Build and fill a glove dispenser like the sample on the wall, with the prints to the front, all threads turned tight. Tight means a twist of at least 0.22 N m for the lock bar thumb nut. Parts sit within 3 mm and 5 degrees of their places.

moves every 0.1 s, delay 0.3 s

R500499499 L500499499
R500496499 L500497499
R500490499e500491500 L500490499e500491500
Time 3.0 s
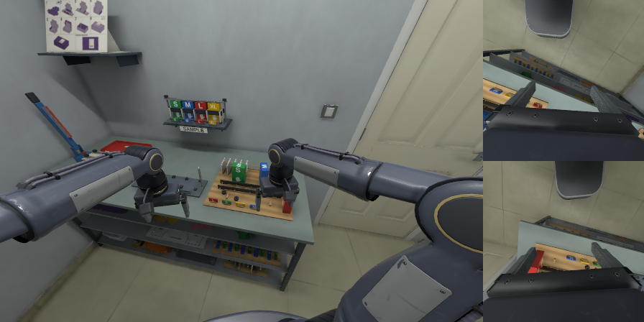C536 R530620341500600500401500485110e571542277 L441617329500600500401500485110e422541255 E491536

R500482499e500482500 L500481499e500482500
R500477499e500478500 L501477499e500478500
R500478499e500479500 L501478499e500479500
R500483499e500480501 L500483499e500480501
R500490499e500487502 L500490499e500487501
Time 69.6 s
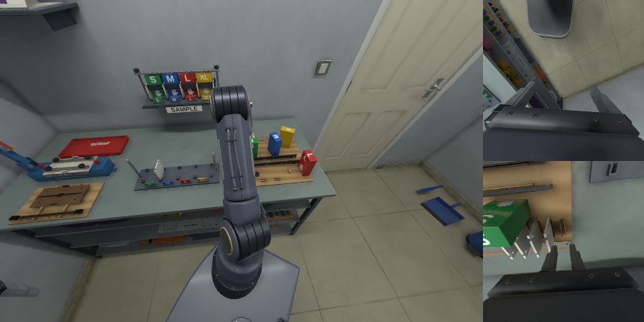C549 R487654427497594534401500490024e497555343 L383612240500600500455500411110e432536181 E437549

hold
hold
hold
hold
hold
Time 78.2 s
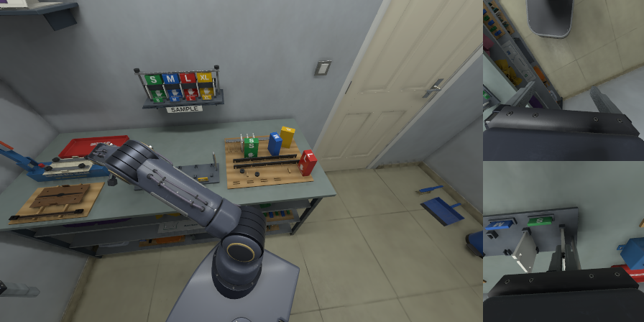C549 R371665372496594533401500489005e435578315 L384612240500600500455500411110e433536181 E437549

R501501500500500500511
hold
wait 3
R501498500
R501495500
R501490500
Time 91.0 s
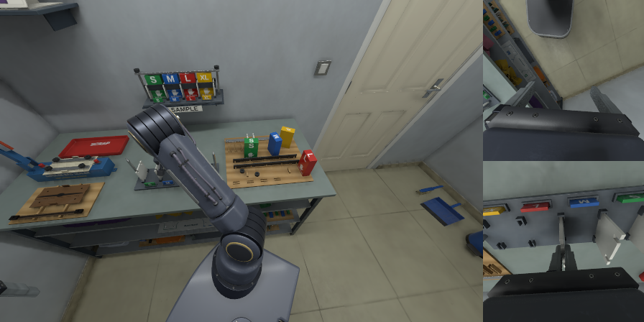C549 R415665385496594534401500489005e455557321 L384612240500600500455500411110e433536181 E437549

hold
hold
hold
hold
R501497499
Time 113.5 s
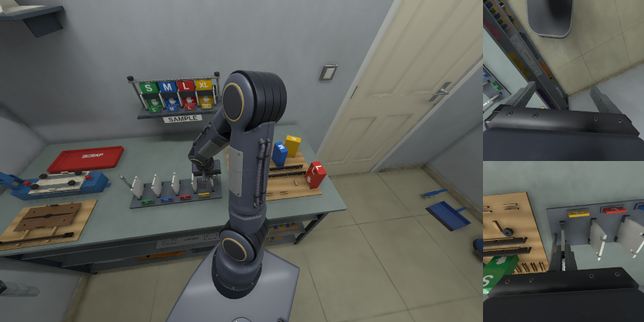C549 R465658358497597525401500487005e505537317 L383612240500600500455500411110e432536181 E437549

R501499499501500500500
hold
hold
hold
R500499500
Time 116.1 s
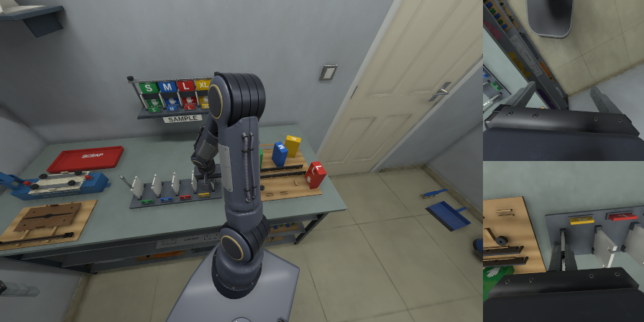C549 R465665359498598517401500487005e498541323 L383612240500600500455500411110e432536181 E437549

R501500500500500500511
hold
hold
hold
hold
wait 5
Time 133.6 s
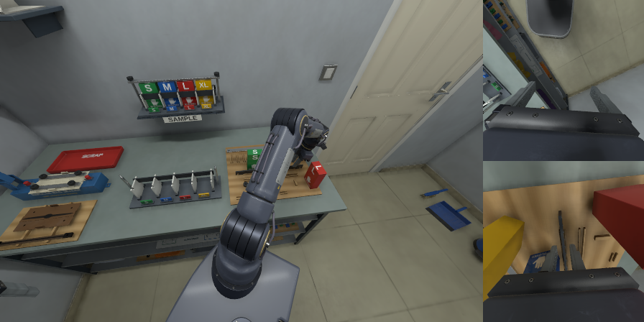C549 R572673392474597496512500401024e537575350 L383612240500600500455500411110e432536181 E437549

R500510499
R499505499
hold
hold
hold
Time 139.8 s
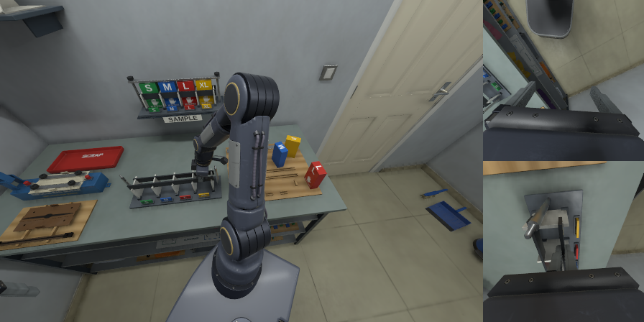C549 R453660357475597496513499401005e505543328 L383612240500600500455500411110e432536181 E437549

R501505499
R500504499
R500503499
hold
R501500499
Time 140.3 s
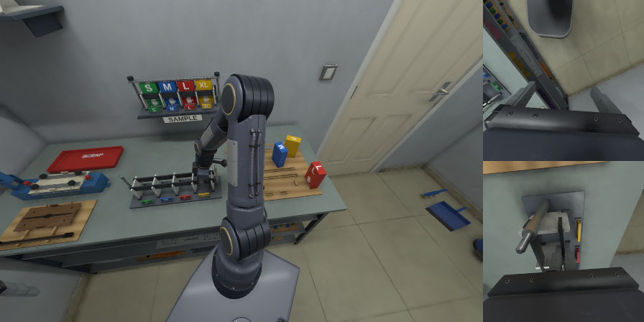C549 R453664357475597496513500401005e504544330 L384612240500600500455500411110e432536181 E437549

hold
hold
R500500499500500500511
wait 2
R501500499
hold
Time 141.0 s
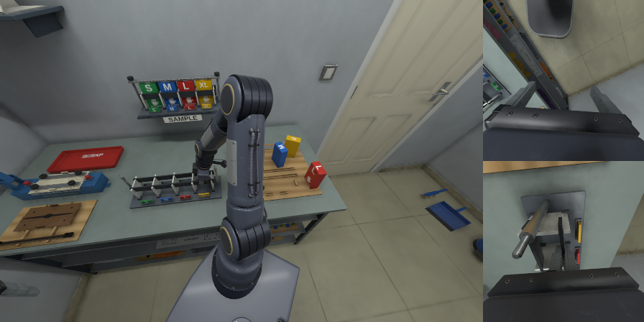C549 R452664357475597496513500401005e504544330 L383612240500600500455500411110e432536181 E437549

hold
R501496499
R501491499
R501483500
R501473503
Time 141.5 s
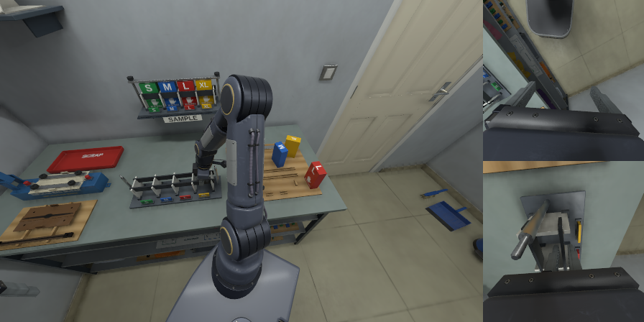C549 R453664357475597496513500401016e504544330 L383612240500600500455500411110e432536181 E437549

R504468510500500499540
R508469519500501498540
R513475530500501497540
R519483539501501496540
R524490544501502496528
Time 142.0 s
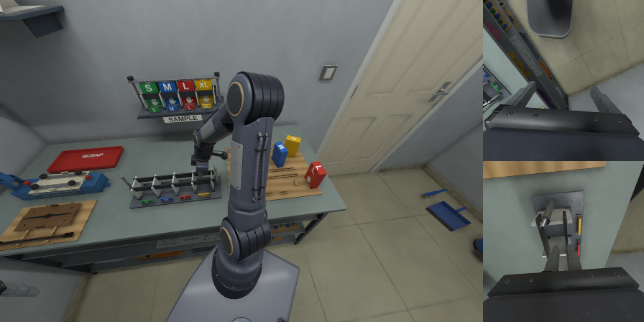C549 R454651362476597496513500401020e509540323 L383612240500600500455500411110e432536181 E437549

R528493543500502496500
R534494540501502495500
R539496536501502495500
R543497530501502495500
R547497523501502495500
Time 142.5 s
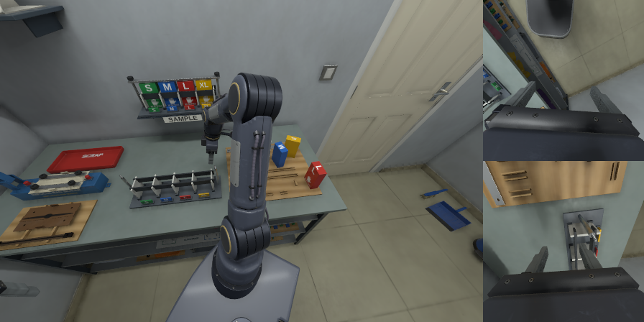C549 R468645385484599498510499400062e508543328 L383612240500600500455500411110e432536181 E437549

R550497517501502495500
R553497511501502495500
R552498504501502495500
R552498499501502495500
R548499496501502496500
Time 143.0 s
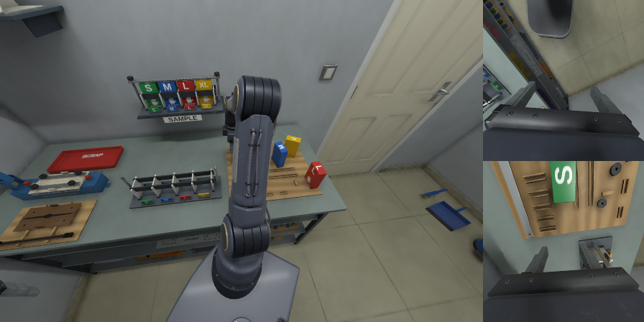C549 R494644397493600499506500400062e510545331 L383612240500600500455500411110e432536181 E437549

R540501494500501497500
R529503494500501497500
R516504496
R507503497
R503501498
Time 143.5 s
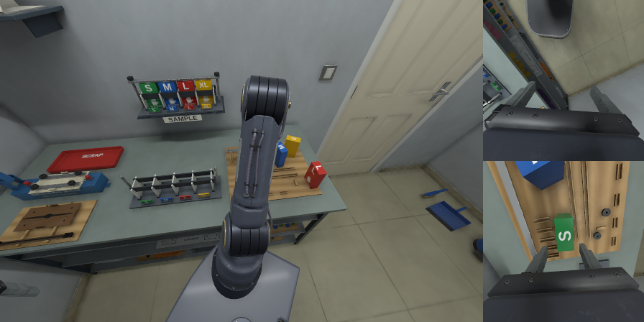C549 R517644396499600500503500400062e513544329 L383612240500600500455500411110e432536181 E437549

hold
hold
hold
R500502499
R500507499
R501514499
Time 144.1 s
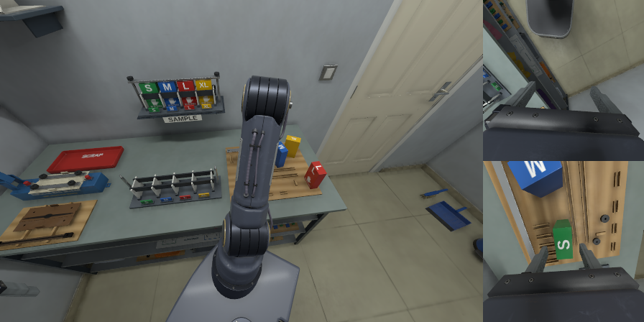C549 R519645395500600500503500400062e514545329 L383612240500600500455500411110e432536181 E437549

R502518498500500500497
R502519498500500500496
R501518499
R501513499
R501507499500500500497
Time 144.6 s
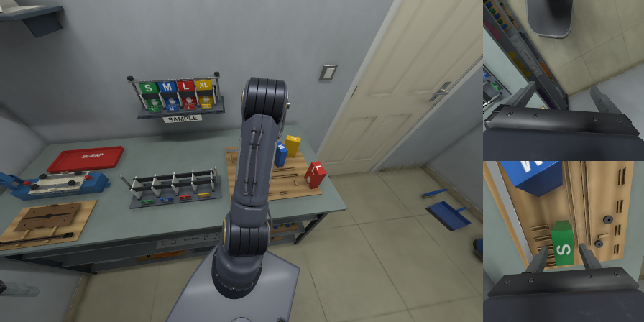C549 R519653395500600500503500400062e514547333 L383612240500600500455500411110e432536181 E437549

R500502498
R500500498500500500497
hold
R501499499500500500497
hold
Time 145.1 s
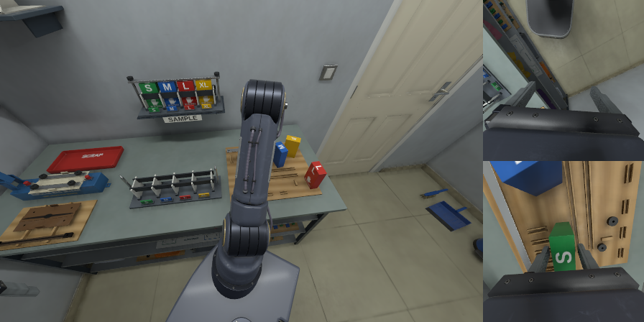C549 R519657395500600500503500400052e513549335 L383612240500600500455500411110e432536181 E437549

R500499499500500500497
hold
R500499499501500500497
hold
R501499498500500500497
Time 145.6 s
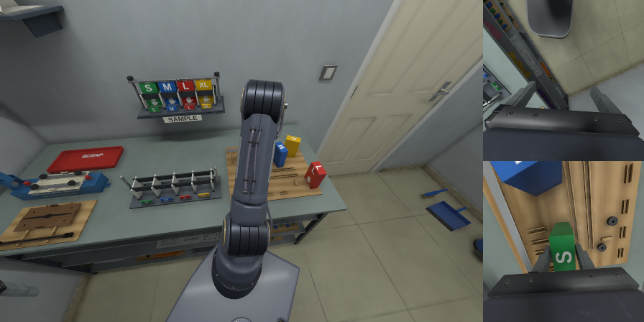C549 R519657395500600499503499400046e513549335 L383612240500600500455500411110e432536181 E437549

hold
R501499499500500500497
hold
hold
R499494498
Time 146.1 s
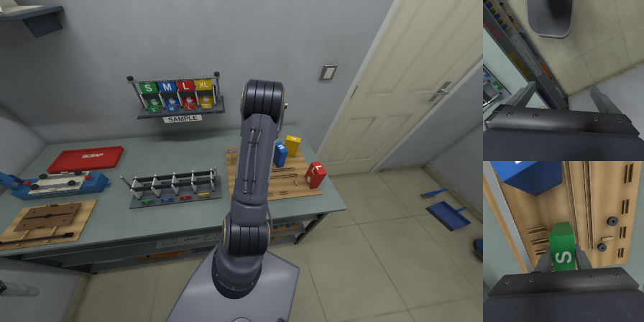C549 R519657395501600500503500400039e513549335 L383612240500600500455500411110e432536181 E437549

R496488497
R489481495
R480476493
R468474489500499500500
R460474486
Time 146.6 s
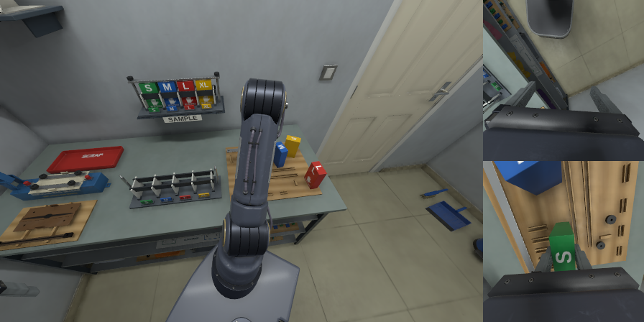C549 R517653394500600500503500400039e513546332 L383612240500600500455500411110e432536181 E437549

R455475485500499501500
R455477485500499501500
R453477485500499500500
R453478485500499500500
R453480485500499500500
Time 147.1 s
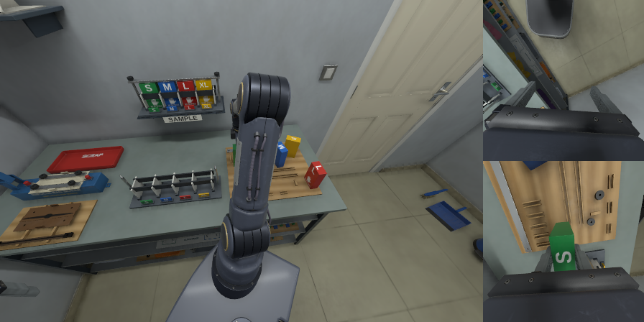C549 R495640388500600500504500400039e512541323 L383612240500600500455500411110e432536181 E437549

R453482484500499501500
R452487484500498501500
R451492484
R450496484500499500500
R449498483
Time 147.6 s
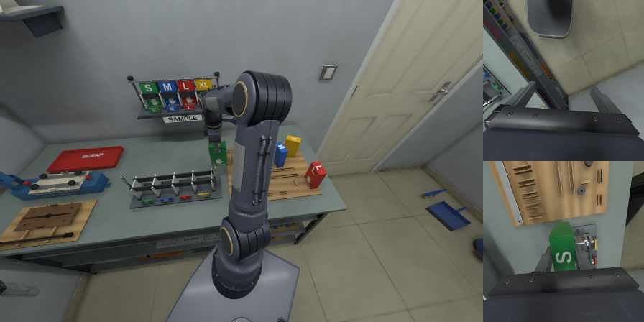C549 R469630380500600500507500400039e509539321 L383612240500600500455500411110e432536181 E437549

R449499484500499500500
R449499483
R449499483500499501500
R450498484500498501500
R450498484
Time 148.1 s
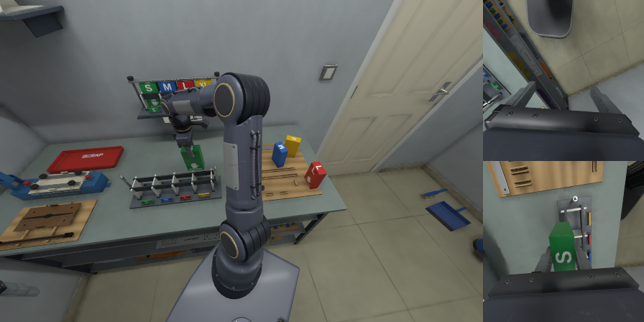C549 R440629372501600500508500400039e498543327 L384612240500600500455500411110e432536181 E437549

R449499484
R450499484500499500500
R449499483
R450499483500499501500
R452500484500498501500
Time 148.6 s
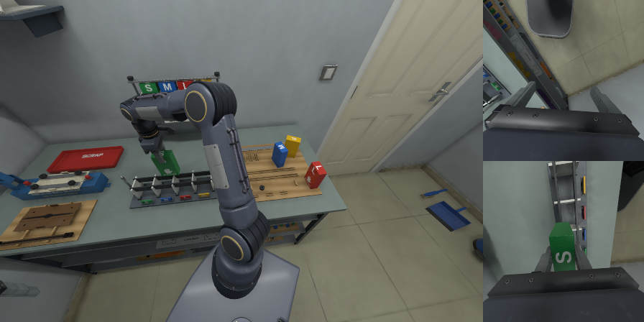C549 R412629363501600500511500401039e480549331 L384612240500600500455500411110e433536181 E437549

R460502487
R470504490
R482504494
R491503497
R498501499
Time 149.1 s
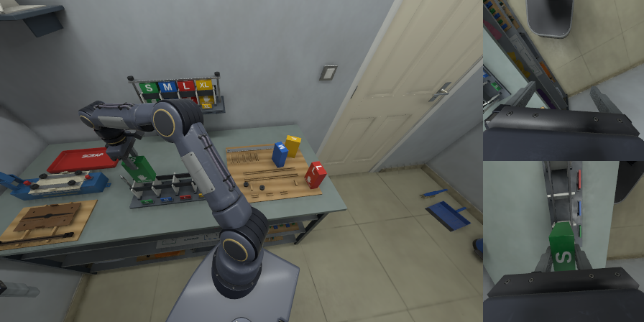C549 R389630356501600500513500401039e462558330 L384612240500600500455500411110e433536181 E437549

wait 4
R501499500
hold
R502499500
hold
hold
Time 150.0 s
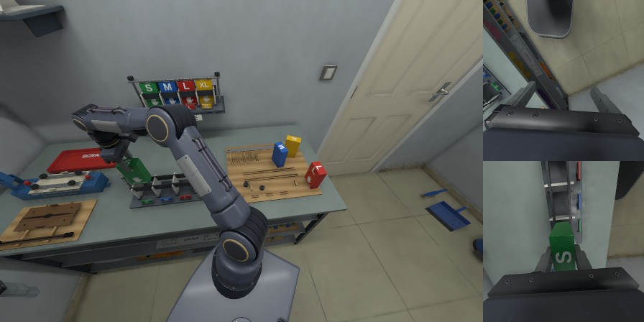C549 R386631355500600500513500401039e459560330 L384612240500600500455500411110e433536181 E437549

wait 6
R501500499
R502500498500499501500
R502503498
R502506499
R501509500
R501511500
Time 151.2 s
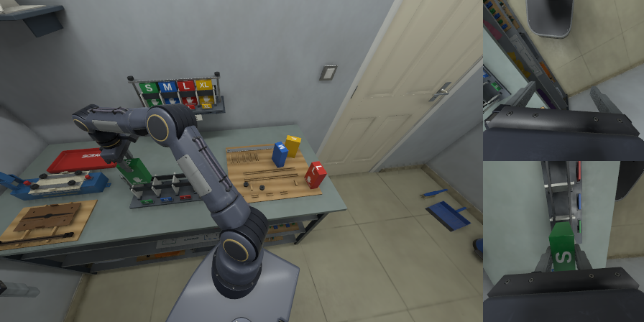C549 R387632355500600500514500401039e460559330 L384612240500600500455500411110e433536181 E437549

R501515499
R501520499
R501526499
R501529500
R501527500
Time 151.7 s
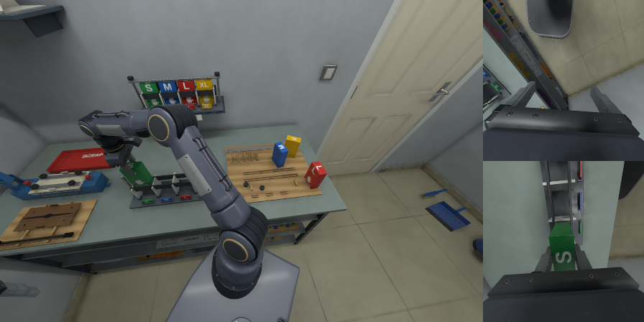C549 R387639355499600500514500401039e459561331 L384612240500600500455500411110e433536181 E437549

R501523499
R501516499
R501511499
R501506499
R501502500
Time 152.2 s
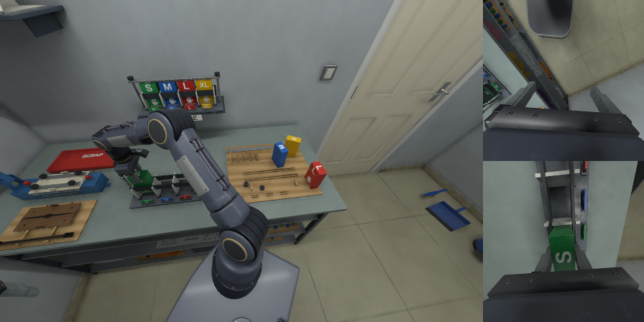C549 R387653355499600500514500401039e457566333 L384612240500600500455500411110e433536181 E437549

R501500500
hold
hold
R501500499500500500512
hold
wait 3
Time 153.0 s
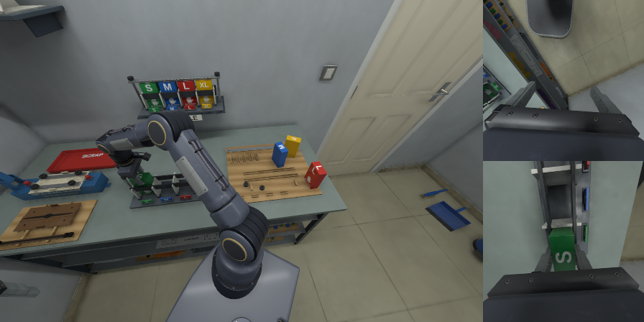C549 R387656355500600500513500401039e456566334 L384612240500600500455500411110e433536181 E437549

hold
R501496500
R501491500
R506484501500501500511
R513477503501503500500
R524477506500506500500
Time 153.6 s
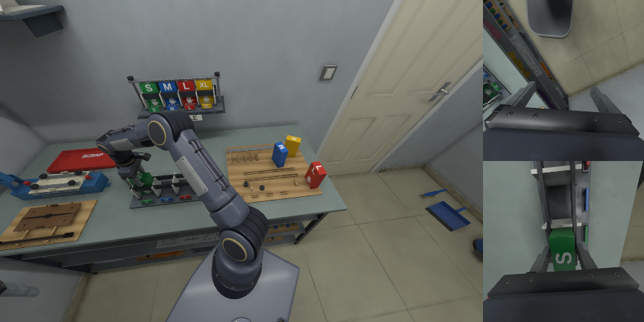C549 R387655355500600500513500401051e456566334 L384612240500600500455500411110e433536181 E437549

R535480509500508500500
R544486513500510500500
R550492514500511500500
R551497514500511500500
R552499515500512500500
